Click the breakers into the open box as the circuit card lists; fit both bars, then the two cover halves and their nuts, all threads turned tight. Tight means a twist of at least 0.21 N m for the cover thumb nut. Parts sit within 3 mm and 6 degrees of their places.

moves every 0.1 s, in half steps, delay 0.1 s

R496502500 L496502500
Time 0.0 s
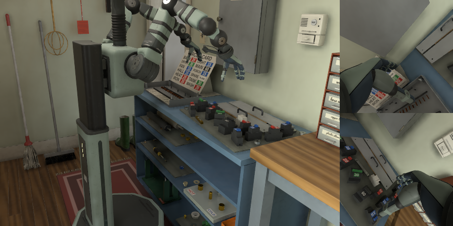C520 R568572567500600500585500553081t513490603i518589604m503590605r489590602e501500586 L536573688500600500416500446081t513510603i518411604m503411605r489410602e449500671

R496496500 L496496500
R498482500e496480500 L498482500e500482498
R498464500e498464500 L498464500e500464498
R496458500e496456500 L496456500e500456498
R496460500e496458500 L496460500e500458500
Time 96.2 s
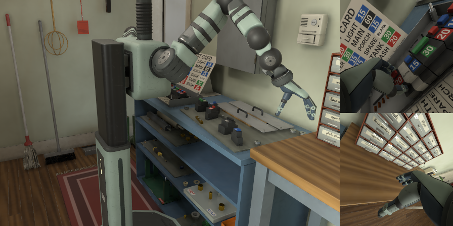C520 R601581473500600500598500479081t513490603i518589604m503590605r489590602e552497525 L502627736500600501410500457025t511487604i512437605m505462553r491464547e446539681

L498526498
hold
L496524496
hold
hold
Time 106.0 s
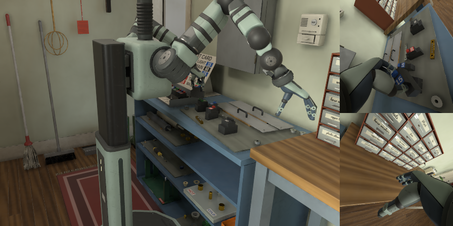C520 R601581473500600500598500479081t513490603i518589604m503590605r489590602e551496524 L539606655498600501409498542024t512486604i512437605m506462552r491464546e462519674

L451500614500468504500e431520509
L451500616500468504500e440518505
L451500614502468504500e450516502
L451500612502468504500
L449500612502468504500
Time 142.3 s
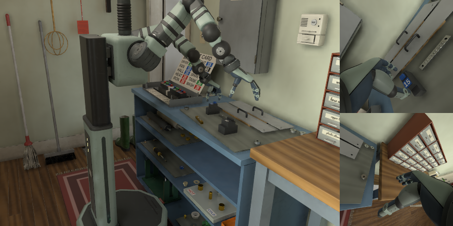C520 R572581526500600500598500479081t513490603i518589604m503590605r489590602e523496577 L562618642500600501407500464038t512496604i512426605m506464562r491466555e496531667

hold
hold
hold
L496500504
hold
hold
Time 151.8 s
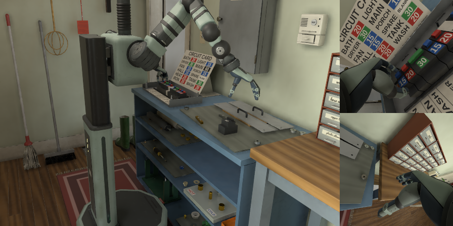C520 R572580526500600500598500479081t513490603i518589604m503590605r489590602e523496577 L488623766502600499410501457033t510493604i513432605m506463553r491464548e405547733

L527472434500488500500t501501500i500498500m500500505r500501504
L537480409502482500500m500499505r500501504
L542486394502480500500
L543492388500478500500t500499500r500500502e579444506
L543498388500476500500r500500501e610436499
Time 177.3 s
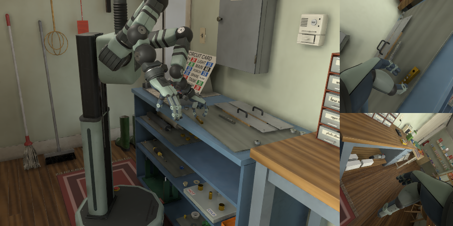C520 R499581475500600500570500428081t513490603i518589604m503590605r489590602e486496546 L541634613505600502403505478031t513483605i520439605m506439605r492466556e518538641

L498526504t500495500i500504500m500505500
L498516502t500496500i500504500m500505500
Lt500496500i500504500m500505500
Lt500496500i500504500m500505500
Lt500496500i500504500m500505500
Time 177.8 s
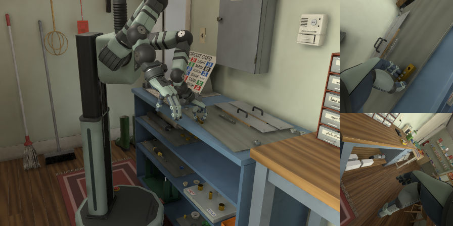C520 R498581475500600500570500428081t513490603i518589604m503590605r489590602e486496546 L541637613504600502403505477018t512477605i520445605m506447605r492466556e518540640

Lt500495500i500504500m500505500
Lt500494500i500504500m500505500
Lt500493499i500504500m500505500
Lt501496499i500504500m499500500
Li500505500m500499499
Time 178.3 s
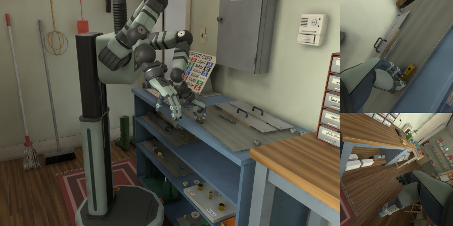C520 R499581475500600500570500428081t513490603i518589604m503590605r489590602e486496546 L541637613504600502403504477012t512476605i520451605m506452606r492466556e518540641

Lt501496499i500502500m500502499
Lt501490498i500501499m500505499r500500499
Lt501485496i499503498m500507498r500500497
Lt502482495i499505498m499507497
L500504504i499505498
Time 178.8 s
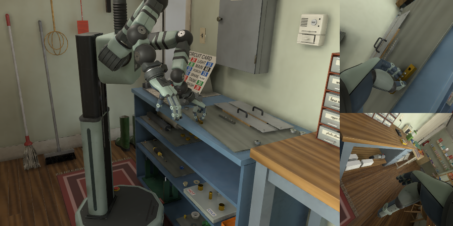C520 R499581475500600500570500428081t513490603i518589604m503590605r489590602e486496546 L541637613504600502403504477010t512475605i520452605m506453606r492466554e518540641

L500502504r500500498
Lt501484495r500500498
L500502502r500500498
hold
Li499506498r500500498
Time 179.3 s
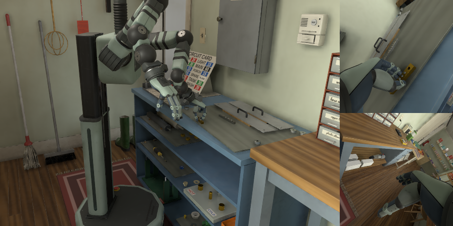C520 R499581475500600500570500428081t513490603i518589604m503590605r489590602e486496546 L541637613504600502403504477009t513474605i520452605m505453606r492466551e518540641

hold
hold
L501488514500490498500r500499498
L502474530500476500500
L504472550500458500500e494460506
L505476568500444500500e488456497
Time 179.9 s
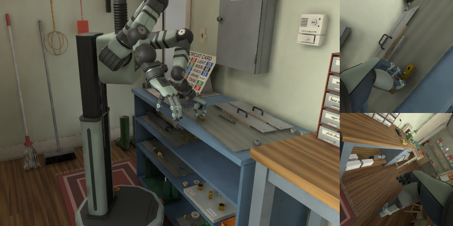C520 R499581475500600500570500428081t513490603i518589604m503590605r489590602e486496546 L542633619504600503409505460009t513474605i520452605m505453606r492465548e518536641

L506478580500434500500m500508496r500499499e490458505
L507482588500428502500e495464514
L509484590500426502500e495468514
L509486588502426502500e497474518
L509486586502426502500e504482528
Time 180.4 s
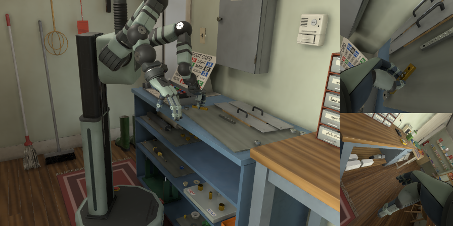C520 R499581475500600500570500428081t513490603i518589604m503590605r489590602e486496546 L544628640501600504448504415009t513474605i520452605m506453606r492464547e516529643

L507486584500426500500e507484534
L505486586500426500500e507486538
L503488586500426500500e510494545
L501488584500426500500e509496543
L499486584502426500500e510500547
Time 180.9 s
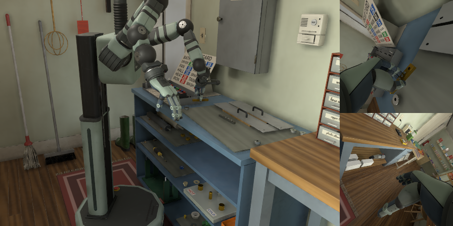C520 R499581475500600500570500428081t513490603i518589604m503590605r489590602e486496546 L546623665498600504524504403009t513474605i520452605m506453606r492464547e519526656

L497484585502426498500e508500552
L492488583502428498500e504498550
L488486583502428498500e504500554
L484486581502428500500e503504558
L478488584502426500500e499502560
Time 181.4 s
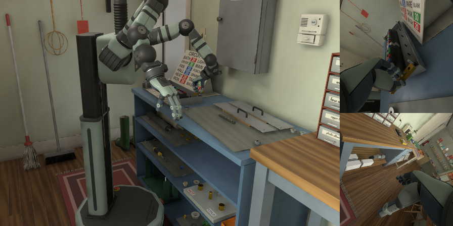C520 R499581475500600500570500428081t513490603i518589604m503590605r489590602e486496545 L544619685498600503577504437009t513474605i520452605m506453606r492464547e521527669

L474488584504426498500t500485496e495500565
L470488583506426498500e489498567
L466494583506428500500e487506567
L464506581504430500500e486518573
L466522577504434502500e483530570
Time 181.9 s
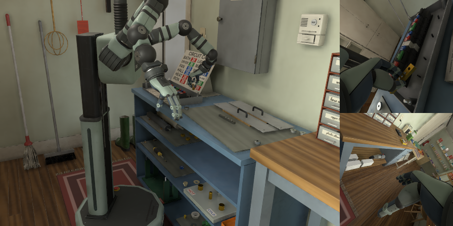C520 R499581476500600500570500428081t513490603i518589604m503590605r489590602e486496545 L536616710496600505599504510009t512474605i520452605m506453606r492464547e518530693

L473542560504448502500
L479554542504462502500
L486550521502478500500
L493536509
L498520500
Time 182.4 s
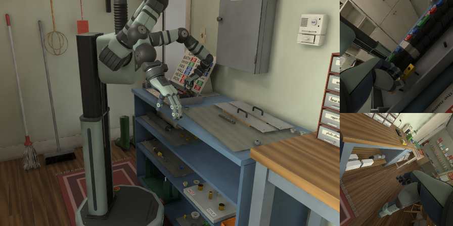C520 R499581476500600500570500428081t513490603i518589604m503590605r489590602e486496545 L532628721493600505592504540009t512474605i520452605m506453606r492464547e516542704

L498506498
hold
hold
hold
L498502498500498500500
hold
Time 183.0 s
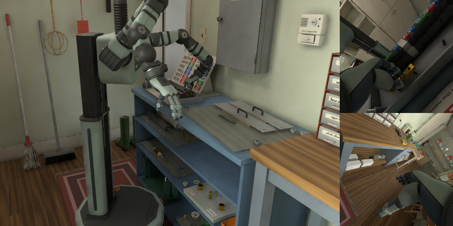C520 R499581476500600500570500428081t513490603i518589604m503590605r489590602e486496545 L532629721493600505592504540009t512474605i520452605m506453606r492464547e516542704

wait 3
Lm499509495
hold
L496500498
hold
L498502498
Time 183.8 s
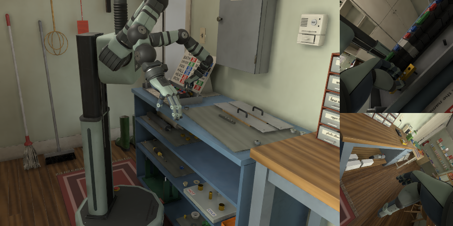C520 R499581476500600500570500428081t513490603i518589604m503590605r489590602e486496545 L532629721493600505591504540009t512475605i520452605m506453605r492464547e516542704

L498502498
hold
hold
L496504498
L496510496502500498500
L496510496
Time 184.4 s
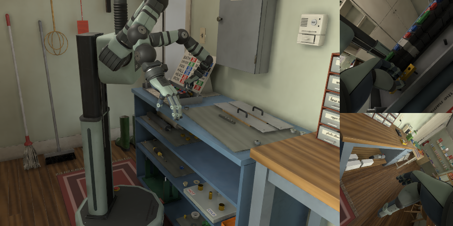C520 R499581476500600500570500428081t513490603i518589604m503590605r489590602e486496545 L532630720494600505591504540009t512475605i520453605m506453605r492464547e516542704

L496508498502504500500
L498506498502508500500
L498506498502510500500
L498506498500510500500
L496506500498508500500
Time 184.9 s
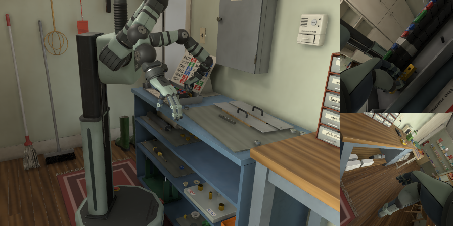C520 R499581476500600500570500428081t513490603i518589604m503590605r489590602e486496545 L531631720494600507594503534009t512475605i520452605m505453605r492464547e517543703

L496504500496502498500
L496504500494494496500
L496504500492490497500
L496504500492490497500
L496504500494492496500
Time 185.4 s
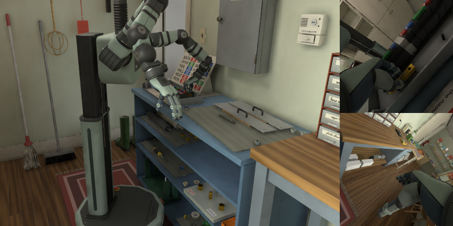C520 R499581476500600500570500428081t513490603i518589604m503590605r489590602e486496545 L531632720496600501592503538009t512475605i520453605m505454605r492464547e515543707

L496504500494494496500
L496504500492496497500
L496504500492496497500
L496504500494496496500
hold
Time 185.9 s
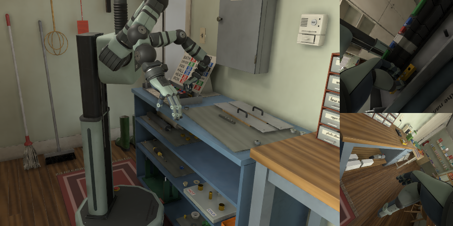C520 R499581476500600500570500428081t513490603i518589604m503590605r489590602e486496545 L531633720499600494591503542009t512475605i520453605m505453605r492464547e513544710

hold
hold
L498500498502500500500
L498504498506504502500
L500508498508506503500
L500512498506504504500
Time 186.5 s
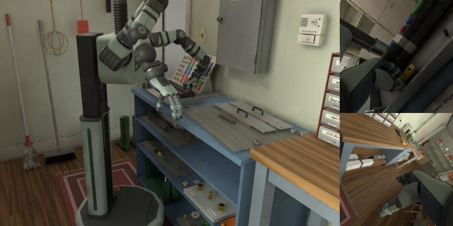C520 R499581476500600500570500428081t513490603i518589604m503590605r489590602e486496545 L531633720499600497591502540009t512475605i520453605m505454605r492464547e514544709

L498512498
L498512500
L498512500
L498510498
L498508498
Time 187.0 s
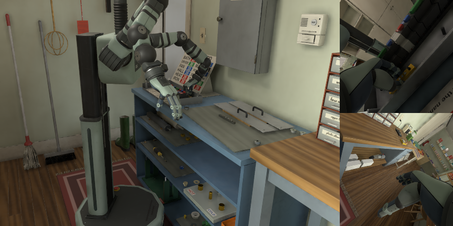C520 R499581476500600500570500428081t513490603i518589604m503590605r489590602e486496545 L531636720497600498592503540009t512475605i520453605m505454605r492464547e514546708

hold
L498506500
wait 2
L498504500t500492498i499502499m500504498
L498502500t499500500i500501500m500501500
Lt500501500i500499500m500499500
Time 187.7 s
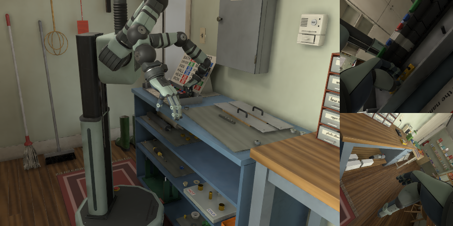C520 R499581476500600500570500428081t513490603i518589604m503590605r489590602e486496545 L531636720498600499592503540010t512475605i520452605m506453605r492464547e514547708

L496498500t500501500
L498490498t500501500i500499500m500499500
L498480498t500501500i500499500m500498500
L496470498t500503500i500498500m500497500
L496464498500502500500t500501500i500497500m500496500r500501502
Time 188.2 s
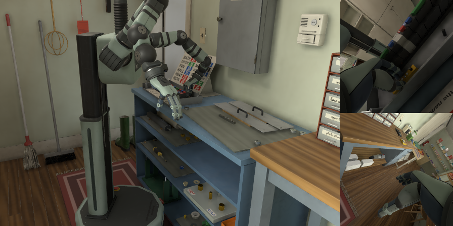C520 R499581476500600500570500428081t513490603i518589604m503590605r489590602e486496545 L531632720498600498592503540014t512477606i520450605m506451605r492464547e514543708

L503456488500510500500t500499499r500501504
L510452473500522500500t500497499r500501504
L520458448500544500500t500497499i500499500r500501505
L530468425500562500500t500498500r500501505
L533478413500570502500t500498500
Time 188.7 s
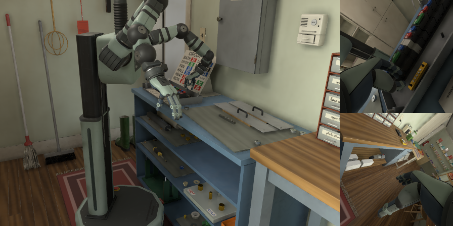C520 R499580476500600500570500428081t513490603i518589604m503590605r489590602e486496545 L535621710498600499600502509015t512475605i520448605m506448605r492466553e517532697

L533488411500574502500
L533496411500576500500
L533500413500576500500
L534502417500574500500
L534502417500572500500
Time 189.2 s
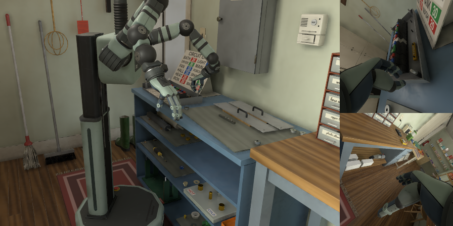C520 R499581475500600500570500428081t513490603i518589604m503590605r489590602e486496545 L545619686497600502581504442014t513474605i520448605m506448605r492466555e521527669

L536500415498574500500
L536500417500574500500
L536500419500574500500
L538500417500576500500
L538500419500574498500
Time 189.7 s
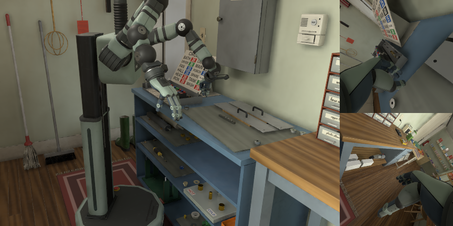C520 R499581475500600500570500428081t513490603i518589604m503590605r489590602e486496545 L555618664498600504530505405014t513474605i520448605m506448605r492466555e517526649

L540500419500574498500e483498461
L540500419500574500500e495506484
L540502419500574500500e500508496
L540502417498574498500e504508500
L540504417498574498500e506508506
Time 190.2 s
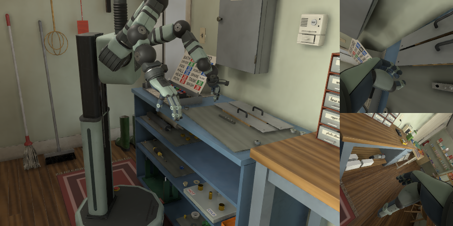C520 R499581475500600500570500428081t513490603i518589604m503590605r489590602e486496546 L567618641501600505459505409014t513474605i520448605m506448605r492466555e514528639

L540510419500572498500e502508498
L536522421500570498500e502512494
L529536432498560498500e506522496
L522548448498546498500e510534499
L514546473498526500500e510534503
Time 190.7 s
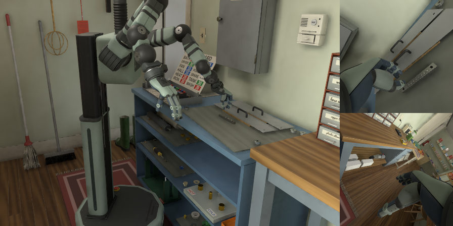C520 R499581475500600500570500428081t513490603i518589604m503590605r489590602e486496546 L577625618505600503412506454014t513474605i520448605m506448605r492466555e516535638

L505536492498510500500e510530505
L500520500e506516506
hold
hold
hold
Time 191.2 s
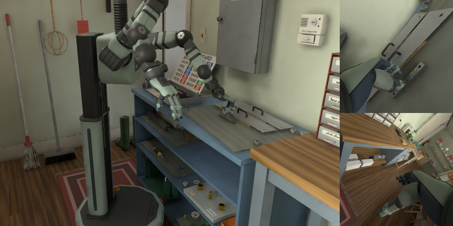C520 R499581475500600500570500428081t513490603i518589604m503590605r489590602e486496546 L578630617505600503410506458014t513474605i520448605m506448605r492466555e517539639

hold
hold
L498502504
hold
L498500504
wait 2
Lt500503500i500497500m500497500
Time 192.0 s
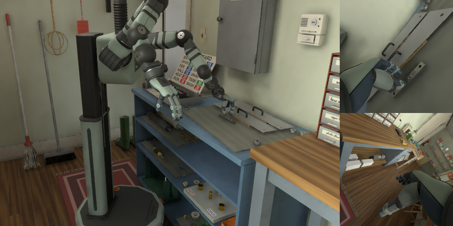C520 R499581475500600500570500428081t513490603i518589604m503590605r489590602e486496546 L578630617505600502410506457014t513474605i520448605m506448605r492466555e517539639

Lt500507500i500493500m500493500
Lt500510500i500490500m500490500
hold
hold
hold
hold
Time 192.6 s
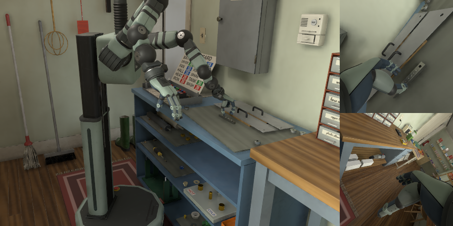C520 R499581475500600500570500428081t513490603i518589604m503590605r489590602e486496546 L578630617505600502410506457034t512484605i520437605m506437605r492466555e517539639

hold
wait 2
L498516502t500495500i500503500m500504500e504514502
L500532504t500494500i500505500m500505500e509530507
L500532504t500494500m500505500e506528502
L500526504502500500500t500495500i500505500m500506500e500518498
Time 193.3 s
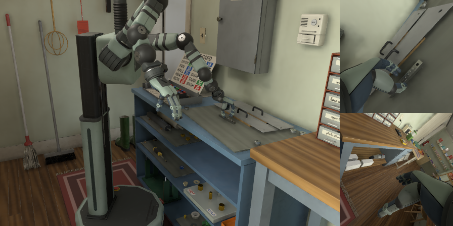C520 R499581475500600500570500428081t513490603i518589604m503590605r489590602e486496546 L578635617505600502410505457025t512479605i520441605m506441605r492466555e519544640

L498516502t500495500i500505500m500506500
Lt500496500i500505500m500506500
Lt500495500i500505500m500506500
Lt500494500i500505500m500506500
Lt500494500i500505500m500506500
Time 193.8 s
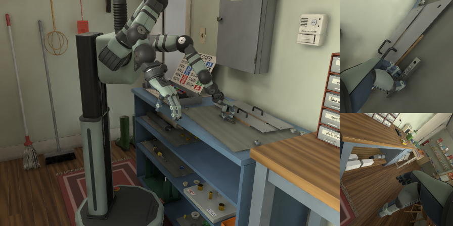C520 R499581475500600500570500428081t513490603i518589604m503590605r489590602e486496546 L578636617505600503410506458013t512475605i520448605m506450606r492466555e519546640

Lt500498499i500505500
Li500505500m499501499
Lt500493498i499501499m499503498
Lt501487497i499502499m499505498r500500499
Lt502482495i499504498m500507497r500500497
Lt502482495i499506498m500508497
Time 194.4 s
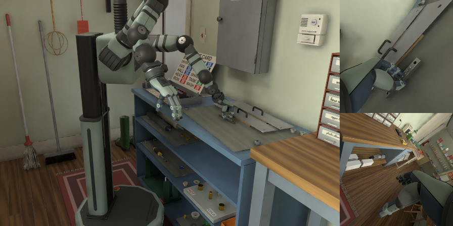C520 R499581475500600500570500428081t513490603i518589604m503590605r489590602e486496546 L578636617505600503410506458010t512474605i520451605m505452606r492466555e519546640

hold
L498500502t501484495m499509496r500500498
L498484504500498500500i499507497r500500498
L497462510500494498500
L488438527498484498500r500500498
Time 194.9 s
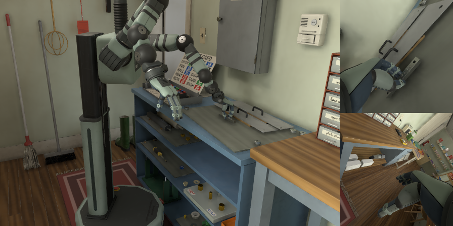C520 R499581475500600500570500428081t513490603i518589604m503590605r489590602e486496546 L578632618505600503411506456009t513473605i520451605m506451606r492466551e519543641

L476426548498472500500
L464434579500456500500
L454452600500442500500r500499498e497448536
L448472610498434500500e492450525
L445486615500432502500e489454519
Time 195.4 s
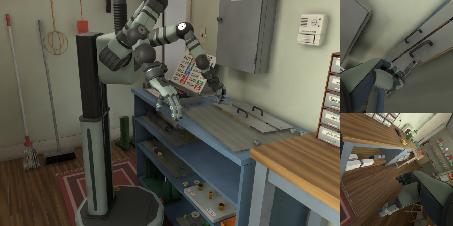C520 R499581476500600500570500428081t513490603i518589604m503590605r489590602e486496546 L570618637504600504434506425009t513473605i521451605m506451606r492466548e519530648

L443494615500432502500e492462521
L443498615500430500500r500499499e497472534
L443500617500430500500e499476544
L445502617500430500500e502484556
L447502614500430500500
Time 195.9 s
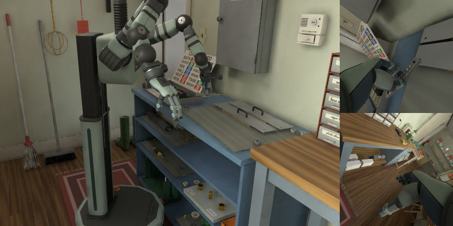C520 R499581475500600500570500428081t513490603i518589604m503590605r489590602e486496545 L554616668502600505493505400009t513473605i521451605m506451606r492464547e518521657

L447502614500430500500e499490570
L447502612500432500500e495490571
L445500613500430500500
L446500610500432500500
L449502612500432500500
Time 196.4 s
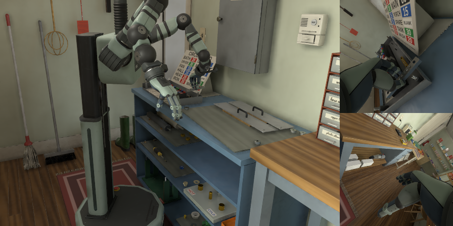C520 R499581475500600500570500428081t513490603i518589604m503590605r489590602e486496545 L539616701499600504561504421009t513473605i521451605m506451606r492464547e517520684

L449502614502430500500e481504570
L451502612502432500500e481508564
L452500610502434500500e479516566
L451502612502432500500
L451504612502432500500
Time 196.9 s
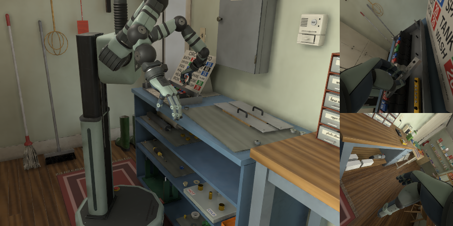C520 R499581476500600500570500428081t513490603i518589604m503590605r489590602e486496545 L527616730497600504595504469009t513473605i521451605m506451606r492464547e513524701

L449510612502432500500
L450518610502434500500
L452526606502438500500
L464536585502450498500
L475542560502466498500
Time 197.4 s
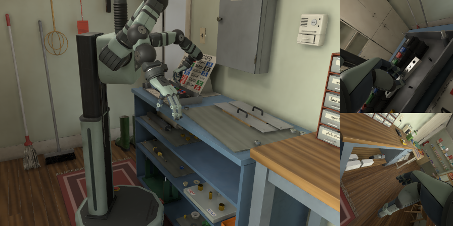C520 R499581476500600500570500428081t513490603i518589604m503590605r489590602e486496545 L514621759495600502595504530009t513473605i521451605m506451606r492464547e510544714

L482538531502480500500
L491530513
L498518502502498498500
hold
hold
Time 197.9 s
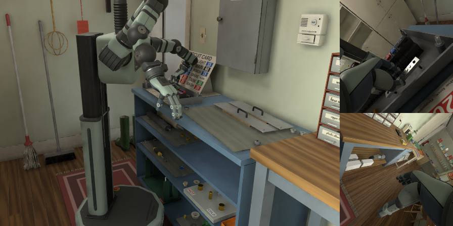C520 R499581476500600500570500428081t513490603i518589604m503590605r489590602e486496545 L511629766495600502591503542009t513473605i521451605m506451606r492464547e506559719

hold
L498500498
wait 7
L500500496
L500500494
hold
